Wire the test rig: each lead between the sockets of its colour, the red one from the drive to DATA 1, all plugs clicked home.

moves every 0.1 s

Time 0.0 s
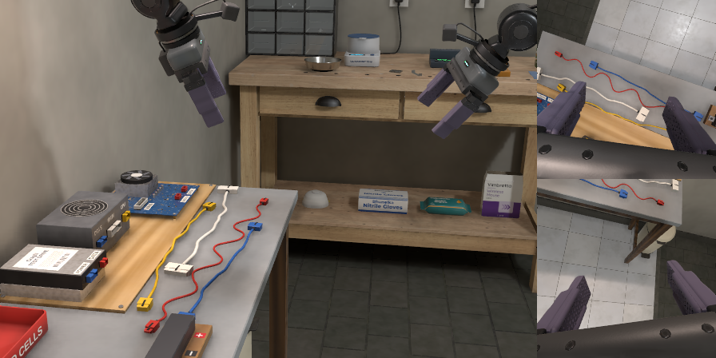C519 R575580565442578523491466593094e632533477 L479570538538590522502523403094e419439522

R500500500500500500461 L500500500500500500466
R500501500501499499500 L499501501500499500500
R500502500502497498500 L498503502500496500500
R501506499504492495500 L493508504498489501500
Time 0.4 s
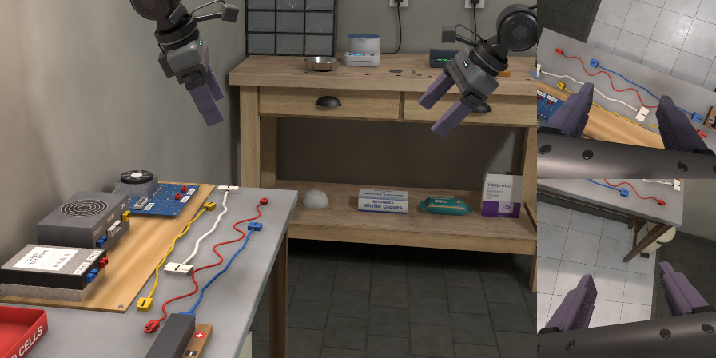C519 R575581565443579523486464592070e632533477 L479571539537590523507523403070e419440521

R503511499508486491500 L487515507497480502500
R504515498512478486500 L483523510496471503500
R505519496514472482500 L479529511495464503500
R507521496514468481500 L480531511495459502500
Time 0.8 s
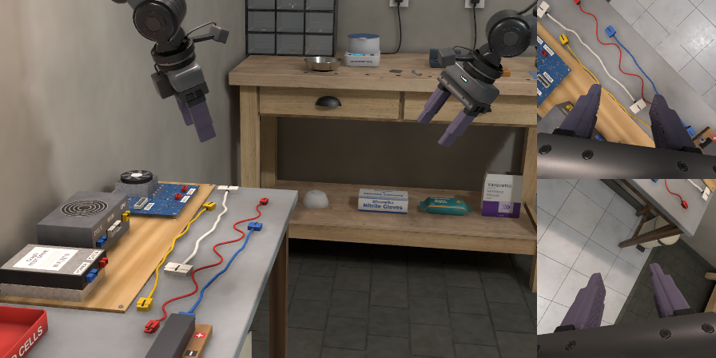C519 R577589564454587519447456572055e638531480 L470582543520593531550517415060e416451513

R508522494513466481500 L482532508496457501500
R510522493512465480500 L487533506497457501500
R511521491510463480500 L492533503497457501500
R513520491508463481500 L498532503498457500500
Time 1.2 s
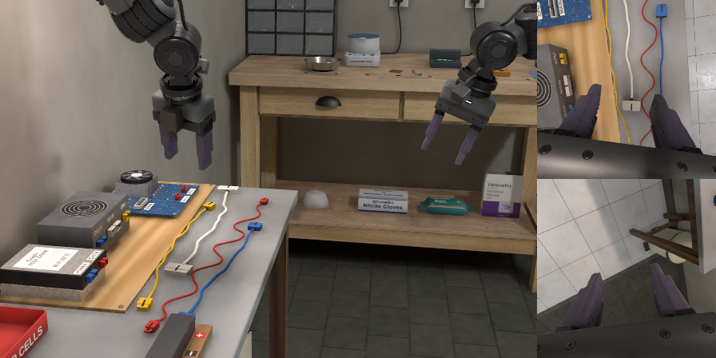C519 R581598561473595514408470524055e646528488 L465597545498595532592514464060e417471500

R514519491506463482500 L503531502499457500500
R515519488504462482500 L510530500500457500500e527558469
R517518488502461482500 L517528500501457500500
R519517487499461483500 L525526500502458500500
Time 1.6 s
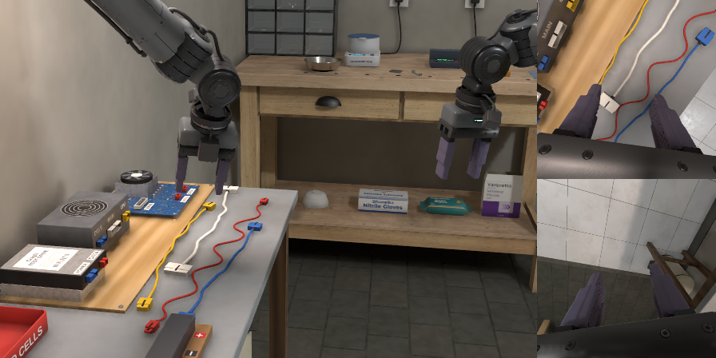C519 R589607556493599509406496465055e651525497 L471610546479595524595514528060e429496487

R519515487497461483500 L531522503504460501500
R520514485495461483500e499491524 L537517503505461501500
R520513484493461484500 L542511504506463502500
R522511485491462485500 L546506507508465503500
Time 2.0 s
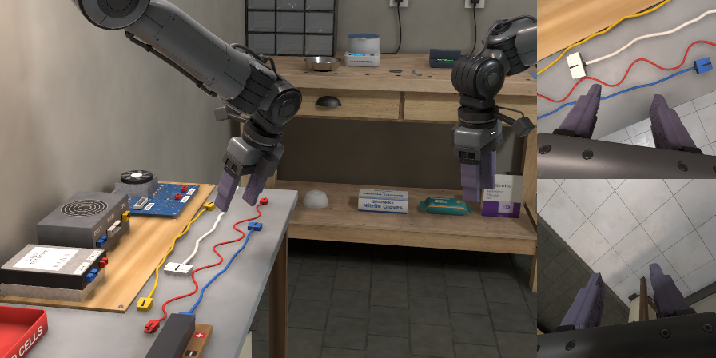C519 R598613549514599503444511418055e650521507 L488617547465592515563511577060e448516486

R522510484489463486500 L548502509509468503500
R521508485489467487500 L546500509509473503500
R518506488490473489500 L540499508508478503500
R512504492492481492500 L528499507506485502500
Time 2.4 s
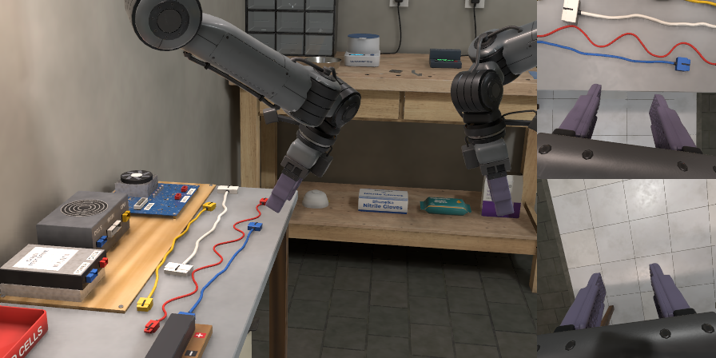C519 R607616544532595499488503401055e647519513 L507617551456589512528501596060e464525501

R506502495495490496500 L515500504503492501500
R501501497498496499500 L505500501501497501500
hold
L501500500
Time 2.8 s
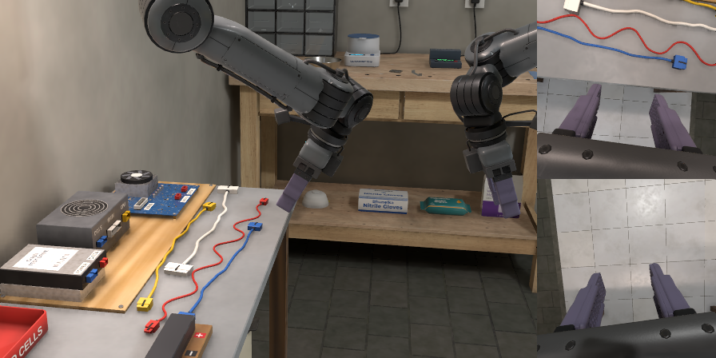C519 R608616543534594498495500400055e645519514 L509617552454588511524500597060e468527505

hold
hold
B501500502
B504498507
B507496514
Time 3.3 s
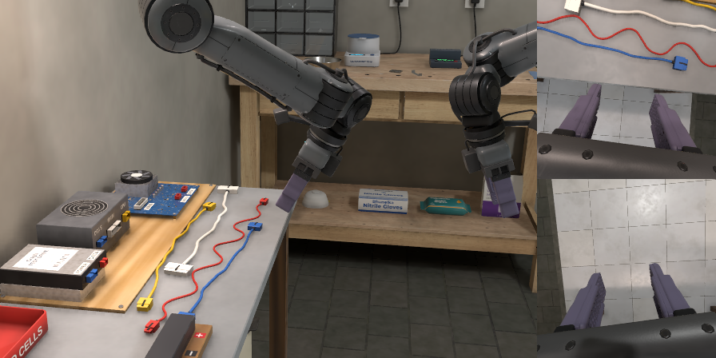C519 R607616544534594498496500400055e645519515 L509617552454588511522500597060e468527505

B511495521
B515493528
R500500501 B518492535
B521490542
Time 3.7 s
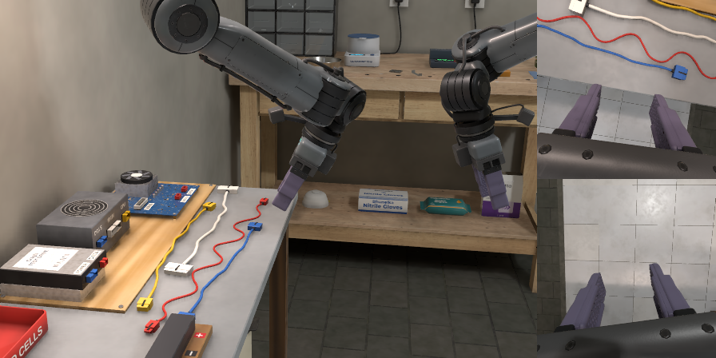C519 R605616555534594502505500400055e645519528 L506617553453588506513500599060e470527503

B525489548
B528488553
B530487558
B533486563
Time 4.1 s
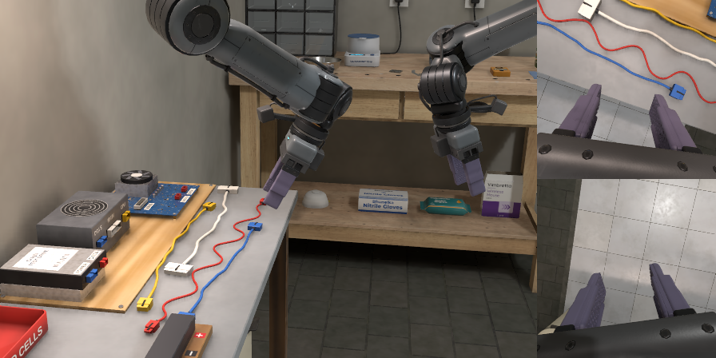C519 R597616573533594507522500402055e642519553 L500617555453588498496500600060e473527499

B535485567
B537485571
B539484575
B541483577
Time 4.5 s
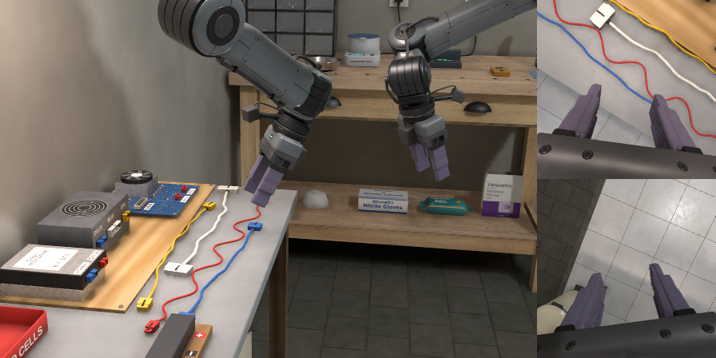C519 R583616596531594515543500410055e632519584 L493617556455588488474500597060e478527496

B542483579
B543483581
B543483582
B543483583
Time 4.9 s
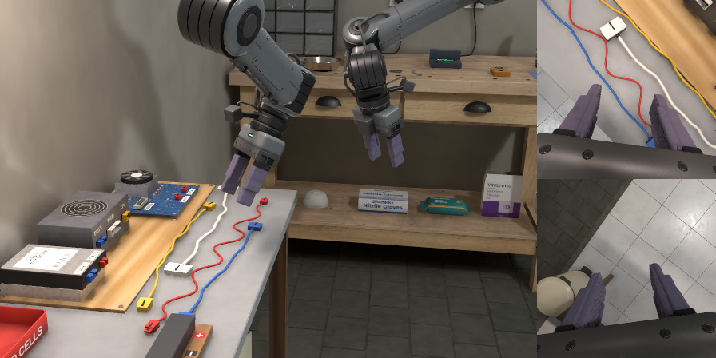C519 R562616616526594522564500424055e612519617 L484617555459588477451500587060e485527493

B543483582
B543482582
B542482580
B541483578
